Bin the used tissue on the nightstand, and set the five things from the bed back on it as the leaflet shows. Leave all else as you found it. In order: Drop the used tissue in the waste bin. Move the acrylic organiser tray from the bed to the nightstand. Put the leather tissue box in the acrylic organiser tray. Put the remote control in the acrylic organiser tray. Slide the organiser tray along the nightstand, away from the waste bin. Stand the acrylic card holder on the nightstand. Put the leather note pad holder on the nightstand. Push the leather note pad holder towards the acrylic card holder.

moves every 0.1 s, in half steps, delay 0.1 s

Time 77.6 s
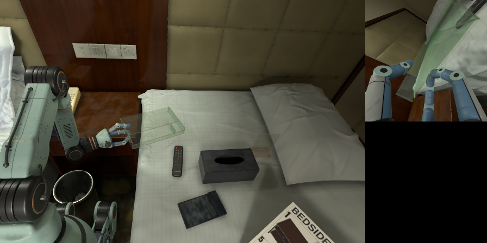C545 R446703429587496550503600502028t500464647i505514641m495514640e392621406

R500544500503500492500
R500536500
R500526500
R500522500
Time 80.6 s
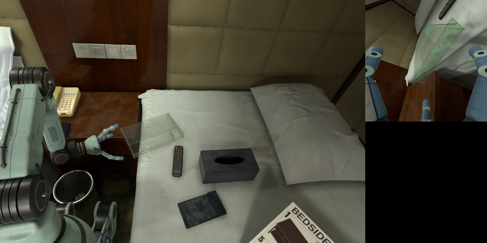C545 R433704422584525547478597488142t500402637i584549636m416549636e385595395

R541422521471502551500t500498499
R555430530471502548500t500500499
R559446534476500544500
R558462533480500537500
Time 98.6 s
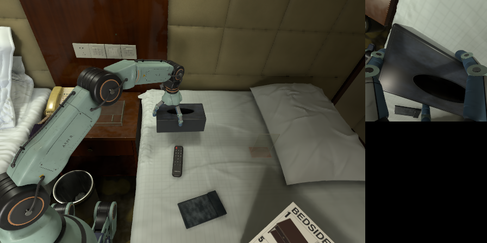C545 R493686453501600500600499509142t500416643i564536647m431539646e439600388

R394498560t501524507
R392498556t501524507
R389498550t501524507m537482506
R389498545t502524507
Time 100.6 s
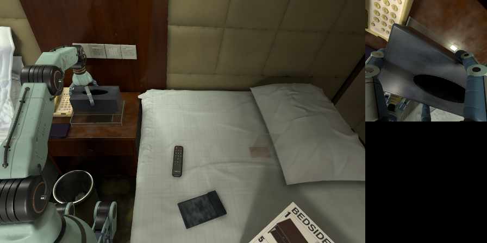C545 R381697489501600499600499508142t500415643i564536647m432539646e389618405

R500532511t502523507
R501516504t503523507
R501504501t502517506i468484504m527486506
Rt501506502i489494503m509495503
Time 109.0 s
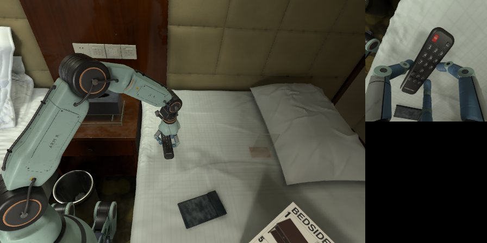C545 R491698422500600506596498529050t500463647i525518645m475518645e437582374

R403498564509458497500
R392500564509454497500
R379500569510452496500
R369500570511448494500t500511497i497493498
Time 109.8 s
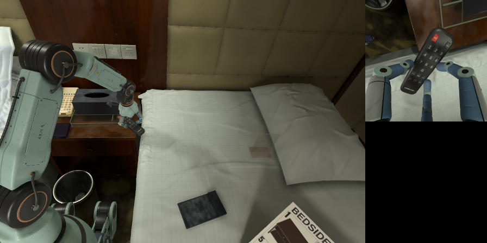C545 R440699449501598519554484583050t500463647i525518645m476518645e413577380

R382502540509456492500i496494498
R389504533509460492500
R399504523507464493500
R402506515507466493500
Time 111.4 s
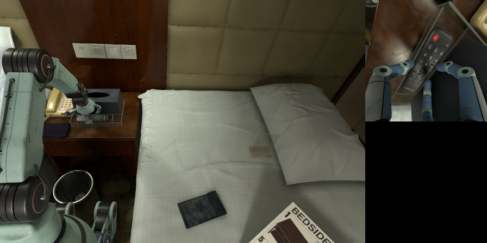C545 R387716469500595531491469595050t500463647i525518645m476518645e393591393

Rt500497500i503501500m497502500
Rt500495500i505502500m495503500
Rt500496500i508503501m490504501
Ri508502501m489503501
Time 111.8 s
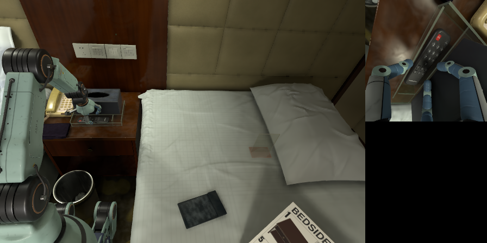C545 R387716469500595531491469595057t500458647i528520645m472520646e393591392

Ri506501501m490502500
Rm492501501
Rm498500500
Ri501500500m501500500
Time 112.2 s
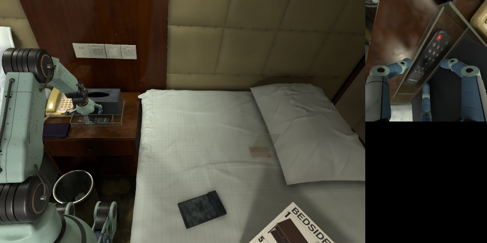C545 R387716469500595531491469595069t500457647i535521646m461522647e393591392

Rm503499500
hold
R500494497
R501466490
R503442477497500500500t500495499i506503500m495503500
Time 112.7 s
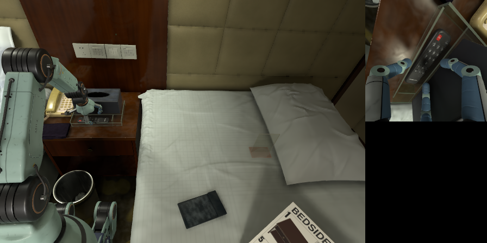C545 R387713468500595531491469595068t500457647i536521646m463521647e393588391

R513450453486500500500t500483500i516509501m485509500
R524478434473500498500t500471500i525514501m475515500
R533504420463500500500t500466499i528516500m472516500
R536522417460500500500t500469494i533519491m467519491
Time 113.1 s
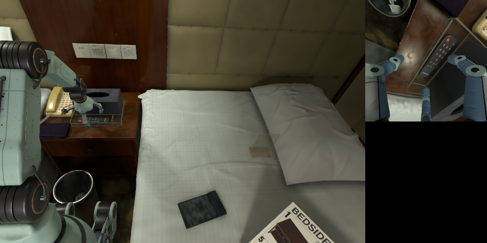C545 R392707454500599514491486599123t500429647i560534648m440535648e395581385

R524540439472500500500t500472487i527516487m473515487
R512552469483500500500t500481489
R504536490m492505493
R501514499
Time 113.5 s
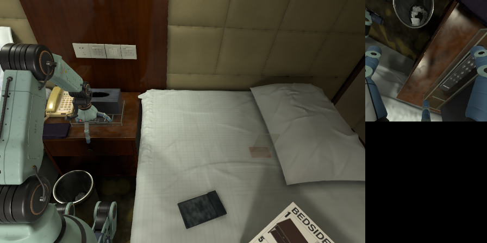C545 R396716446500600500491500600142t500401635i585550636m414549636e396586389

Rt500501501
R500500500t500500499
Rt500501500
Rt500500499
R500502500
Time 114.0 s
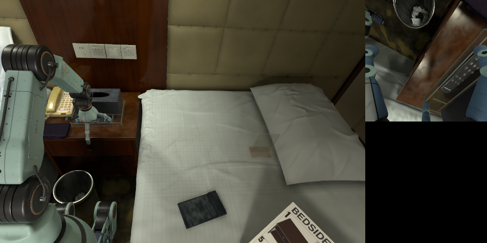C545 R396716445500600500491500600142t500400635i586550635m414550635e396586389

R500516500
R499530501
R499536501500502500500
R499536501
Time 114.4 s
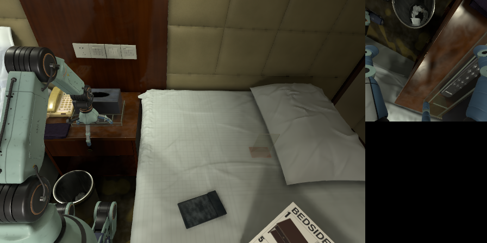C545 R395721446500600499492501600142t500400634i586550635m414550635e396590392

R499536501
R499534501
R499520510
R498508518
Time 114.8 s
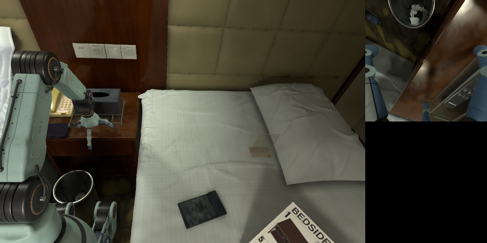C545 R395728447500600500492501600142t500400634i586550635m414550635e396595395

R497500525
R497500528
R497500534
R497500537i500502499
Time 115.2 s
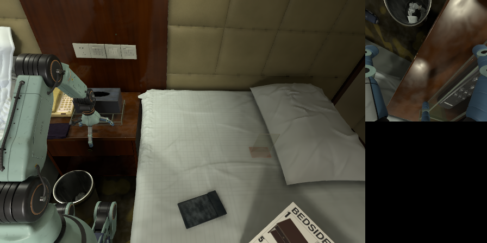C545 R395728453500600499492501600142t500400634i586549636m414549635e396598397

R496500535m500502500
R497500534
R497500534i501502498
R497500534i501503498m500503499
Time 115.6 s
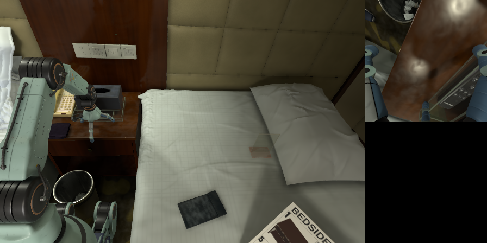C545 R394728460500600499492501600142t500400634i586549635m413549635e396602400

R496500535
R497500534
R497500534
R497500534
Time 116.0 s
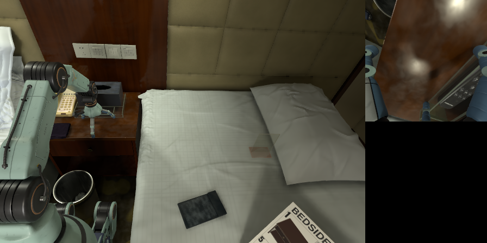C545 R393728467500600499492501600142t500400634i586550635m414550635e395608402

R496500535
R496500535
R497500534
R497500534i502502498m499501499
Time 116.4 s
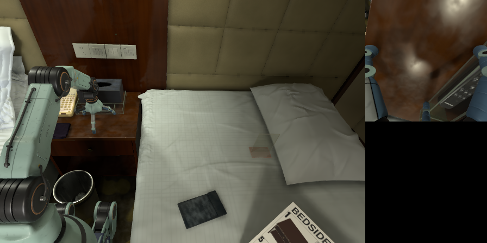C545 R392728475500600499492501600142t500400634i586550635m414550635e395614405

R497500534
R497500534
R497500534
R496500532i503503498
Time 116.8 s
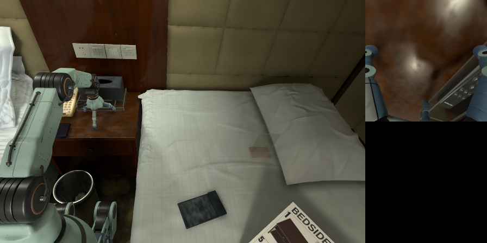C545 R391728482500600499492501600142t500400634i586550635m414550635e395622407

R497500520
hold
Ri501502499
hold
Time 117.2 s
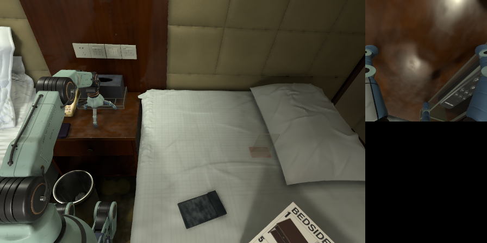C545 R391728485500600500492500600142t500400634i588552634m413551634e395625408

hold
Ri499500500m500499500
Ri499499501
R500498500i499498501
R500478494501502499500
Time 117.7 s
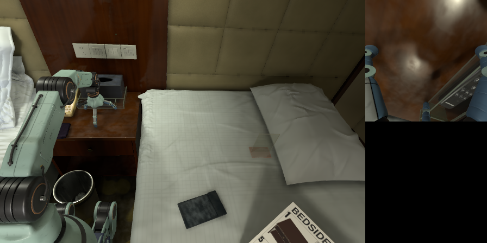C545 R391728485500600500492500600142t500400634i587552634m414550635e395625408

R503454486t500504504i495496505m505497505
R514432492501500499500t500510508i490494509m510494509
R530420502500500494500t500511508i489494508
R555414510501500490500t500512508i487493509m511494508
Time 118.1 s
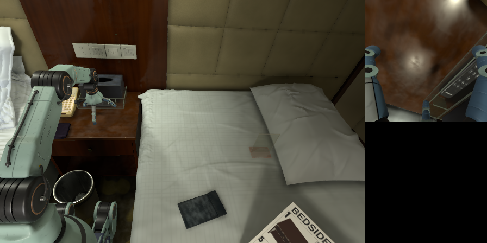C545 R393716483501600501492499600142t500407640i582547640m419546640e396613404

R578414516502498484500t500510505i488493505m512493505
R586414519503498483500t500509503i490494503m512493503
R586414519503500483500t500507501i491495501m510495501
R586416516502500482500t500505500i489493500m511494500
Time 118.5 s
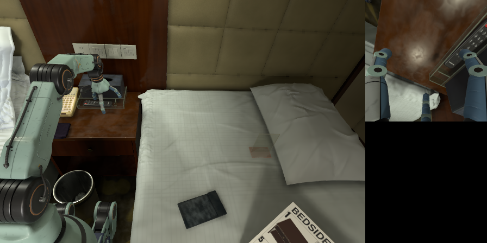C545 R410697487512599503491498600140t500420646i567539646m434538647e401607402

R589418516502498482500t500504500i489494500m510494500
R589426510503498483500t500508500i490494500m510494500
R590436503503498483500t500510500i489494500m510494500
R593444498502498482500t500510500i489494500m510494500
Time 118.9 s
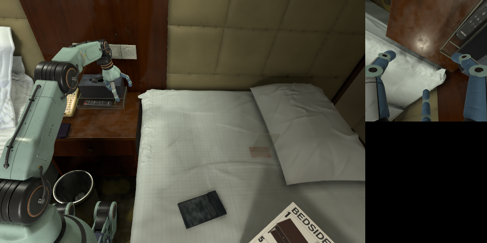C545 R430680490524597505490497599115t500428647i554531646m446531647e407605400

R598450494503500483500t500509500i489494500m510494500
R599458486503500483500t500509500i489494500m511494500
R602466478502498482500t500509500i490494500m511494500
R605474472502498482500t500510500i490494500m510494500
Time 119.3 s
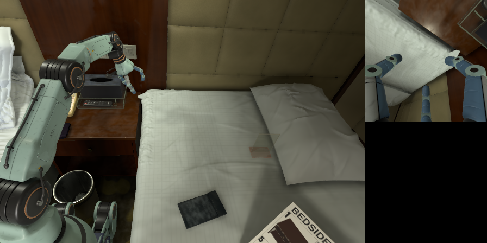C545 R453669487537593507489497599088t500440647i541524646m458524647e413600397

R609480468503498483500t500510500i490494500m510494500
R611490461504500482500t500510500i495497500m504497500
R609496457502500482500t500512500i496497500m504498500
R612498454502498482500t500512500i497498500m504498500
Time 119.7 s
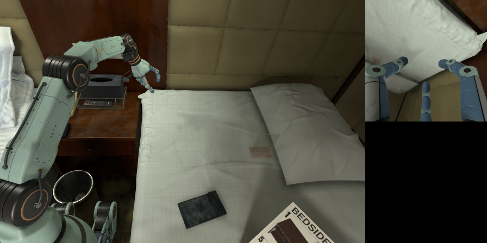C545 R477666480548587510487496599065t500453647i532519647m468518647e420594392

R615502454503498483500t500512500
R612500454503500483500t500502500i495497499m505497499
R613500453502500482500t500504500i499500500m501500500
R613502453502498482500t500503499i497498499m503498499
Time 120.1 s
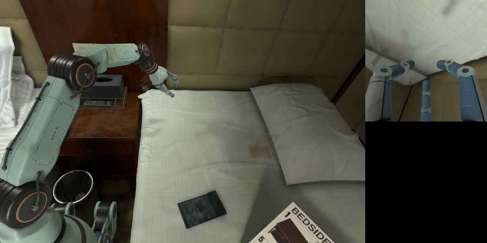C545 R503665470559580511486496599051t500464647i528516646m472516646e428591388

R616502450502498482500t500507498i494496498m507496498
R616500450503498483500t500501500i501501500m499501500
R613500450503500483500i503502501m497502501
R613502450502500482500
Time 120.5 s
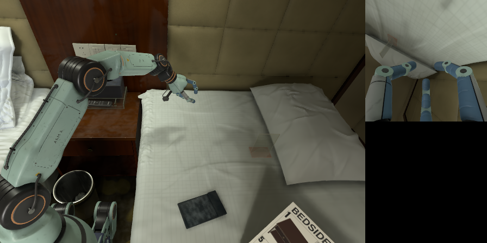C545 R529665459569571514484497599044t500468646i526515645m475515646e437593384

R612502448502498482500
R609500448503498483500
R608500447503500483500
R609502446502500482500
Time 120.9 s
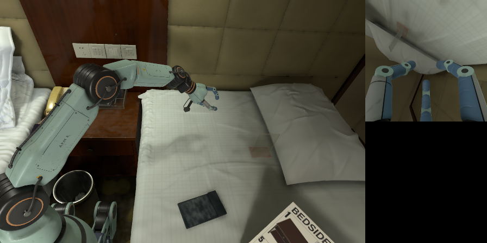C545 R554665447577562515483497599050t500467646i528516646m472516647e448597380

R609502446502500482500
R608502444504500482500
R608502441504498482500
R606500443502498482500
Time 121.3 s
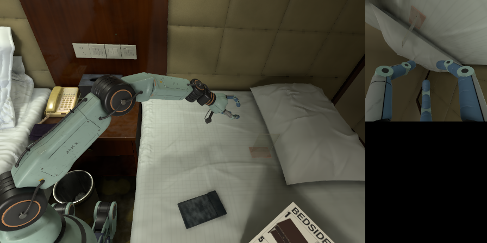C545 R578666434584551516483498598050t500467646i528516646m472517647e460605375

R608502444500500483500
R601508448502500484500
R588520455503500483500
R555540473
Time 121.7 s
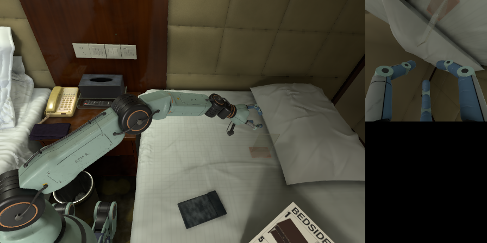C545 R601667422590541517482499598050t500467646i528516646m472517647e472621369

R524556490
R507538499
R501514501
hold
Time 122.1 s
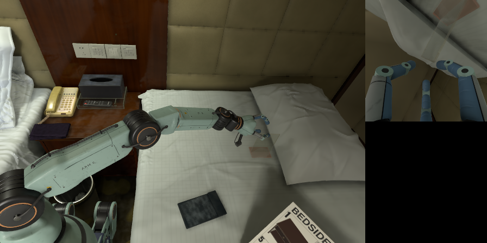C545 R606675419591538517482499598050t500467646i528516646m472517647e475628368

hold
R501524501
R503548503
R503554503499500499500
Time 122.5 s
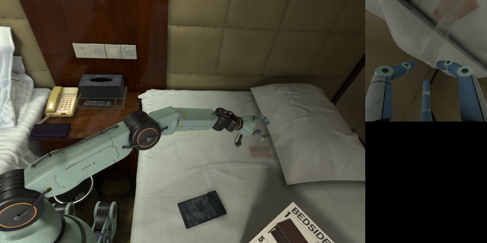C545 R606679419591538517482499598050t500467646i528516646m472517647e476633368

R501550501
R501540501
R503530500
R500516500
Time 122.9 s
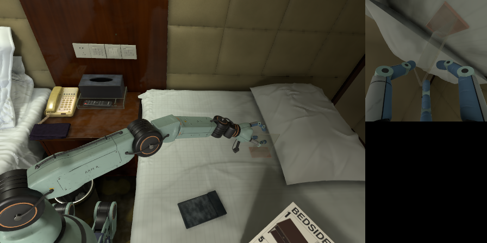C545 R606690420591537517482500598050t500467646i528516646m472517647e477641368

hold
R500498500
hold
Rt500504500i496498500m504497500
hold
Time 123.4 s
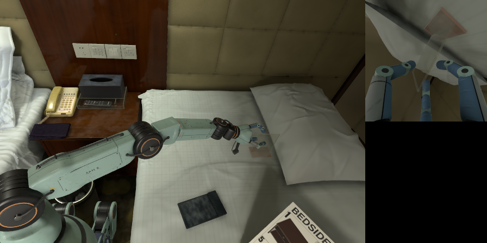C545 R606690420591537517482500598050t500467646i528516646m472517647e477641368

Rt500505500i496498500m504497500
Rt500504500i496498500m504498500
Rt500504500i496498500m504498500
Rt500504500i496498500m504498500
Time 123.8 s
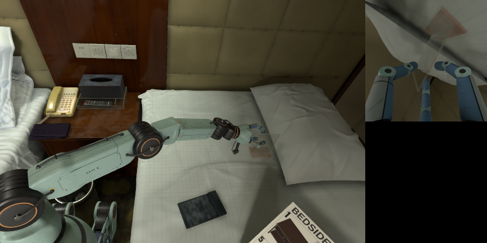C545 R606690420591537517482500598038t500473646i523514646m477513647e477641368

Rt500504500i496497500m504498500
Rt500504500i496497500m504498500
Rt500504500i496497500m504498500
Rt500504500i496498500m504497500
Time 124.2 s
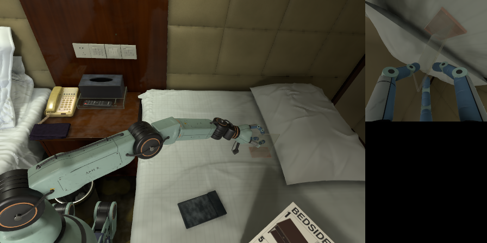C545 R606690420591537517482500598028t500478646i519511646m481511647e477641368

Rt500504500i496498500m504497500
Rt500504500i496498500m504497500
Rt500504500i496498500m505498500
Rt500504500i496497500m505498500
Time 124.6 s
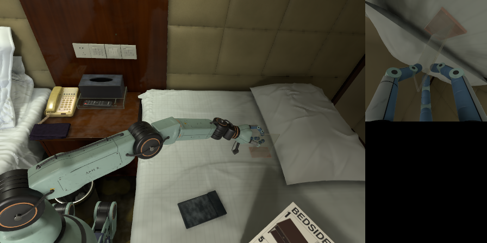C545 R606690420591537517482500598017t500483646i514508647m486508647e477641368

Rt500504500i496497500m505498500
Rt500504500i496497500m505497500
Rt500505500i495498500m505497500
Rt500499500i495497500m505497500
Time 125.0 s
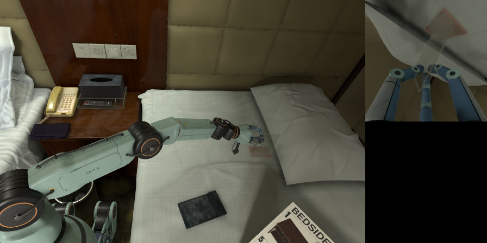C545 R606690420591537517482500598008t500487647i511506647m491505647e477641368

Ri494496499m501499499
Rt500503499i498498498m503498498
Rt500513495i488493492m513492492
Rt500521489i479487483m523487483
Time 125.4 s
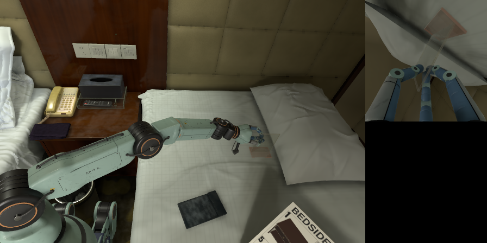C545 R606690420591537517482500598004t500487647i507505647m493504647e477641368

Rt500524485i472483476m528483476
Ri473484477
hold
hold
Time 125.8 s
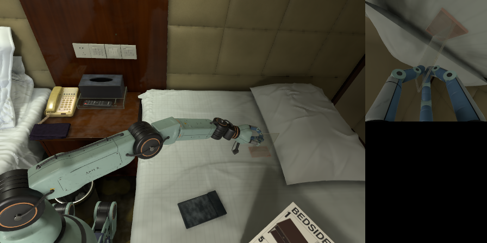C545 R606690420591537517482500598000t500489646i506504646m495504646e477641368

R500490500
R500470500
R500446500
R500424500
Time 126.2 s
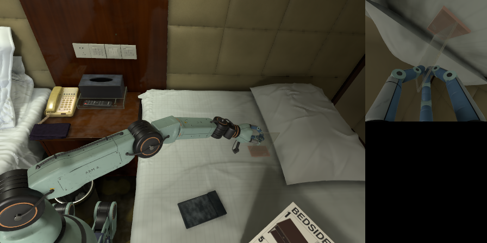C545 R606686420591537517482500598000t500489646i506504646m495504646e476636368

R499434499
R499468499
hold
hold
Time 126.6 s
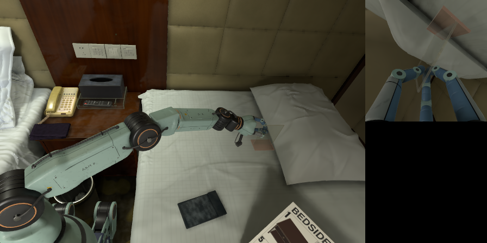C545 R606675420591537517482500598000t500489646i506504646m495504646e475630368

hold
R456500521
R409500542499500501500
R387496553
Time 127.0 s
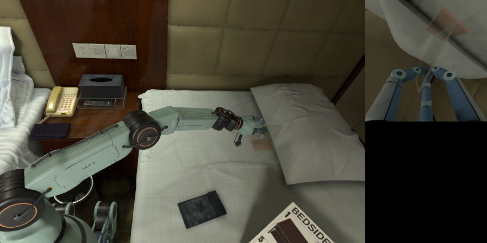C545 R600676423591537517482500598000t500489646i506504646m495504646e470620372

R384498550500502500500
R388500549500504500500
R391500549
R392500550499502501500
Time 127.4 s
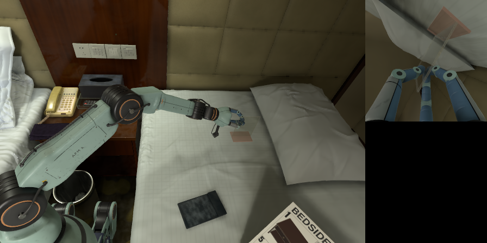C545 R576675434591538516483500599000t500489646i506504646m495504646e456607380

R391500552
R391500554499502499500
R388500557500500497500
R385500560501500496500
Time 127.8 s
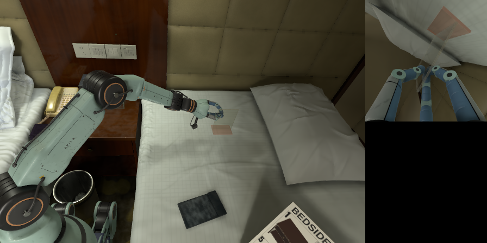C545 R552675445592537515484501599000t500489646i506504646m495504646e442600386

R386500561503500497500
R385500566501500499500
R384500567
R385500566
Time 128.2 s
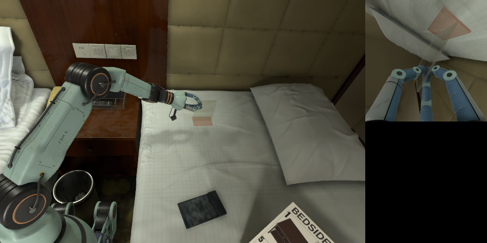C545 R526675460592535515483500599000t500489646i506504646m495504646e429599392

R389500564
R384500567500500497500
R375502570
R374504563
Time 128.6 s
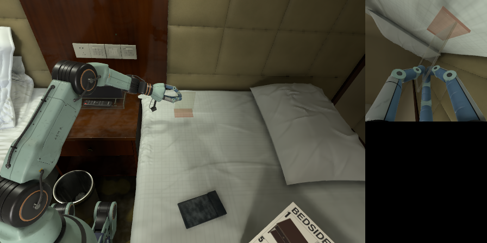C545 R500675474593534515483501599000t500489646i506504646m495504646e417603398

R378504553500502500500
R384506545
R388508537
R395510525
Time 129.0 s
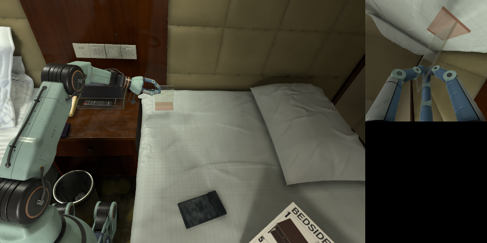C545 R470677486593535514484501599000t500489646i506504646m495504646e404610403

R398512516500500497500
R395514508
R391518501
R394522501500502500500
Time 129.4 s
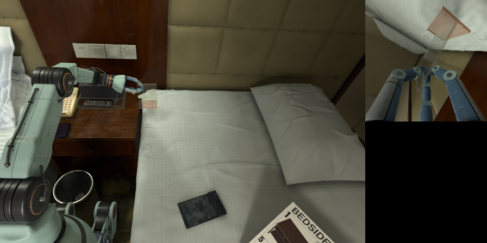C545 R449679488593534514484501599000t500489646i506504646m495504646e393614404

R409528505
R436544515
R466560522
R484568527
